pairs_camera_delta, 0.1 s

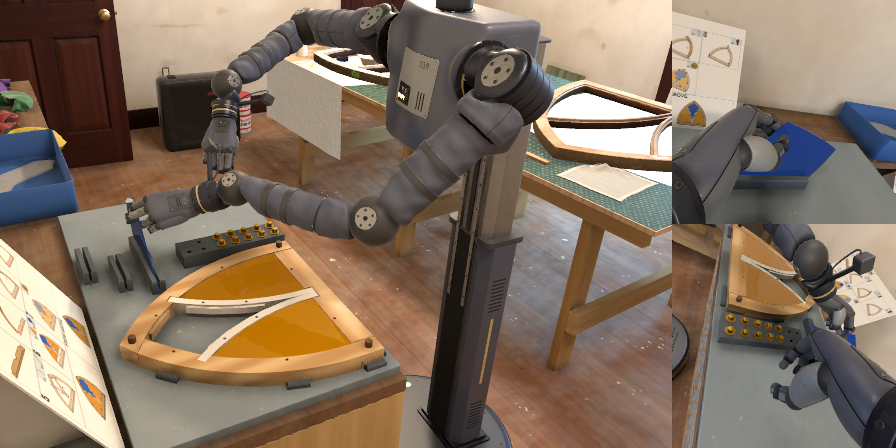R -257 -113 1502, -4 90 44, -2 44 -90, 12, tips 15 27 124, 15 65 125, 6 44 74, -10 40 66, -22 39 60. L -408 -23 1341, -65 26 71, 71 -12 70, 0, tips 21 -62 113, 21 -72 126, 4 -73 125, -10 -40 67, -22 -39 60. Base. Camera 761, 3 -88 -47

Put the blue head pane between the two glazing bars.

R: position x=+0 y=+0 z=+0 grip=+1 thumb thumb_x=+0 thumb_y=+0 thumb_z=+0 index index_x=+0 index_y=+1 index_z=+0 middle middle_x=+0 middle_y=+0 middle_z=+0 little little_x=+0 little_y=+0 little_z=+0 | L: position x=+0 y=-1 z=-1 rotation rx=+0.0 ry=+0.0 rz=+0.1 thumb thumb_x=+4 thumb_y=-21 thumb_z=-18 index index_x=-1 index_y=+15 index_z=-4 middle middle_x=+0 middle_y=+3 middle_z=+0 ring ring_x=+0 ring_y=+0 ring_z=+0 little little_x=+0 little_y=+0 little_z=-1 | base forward=+0 left=+0 turn_left=+0.0
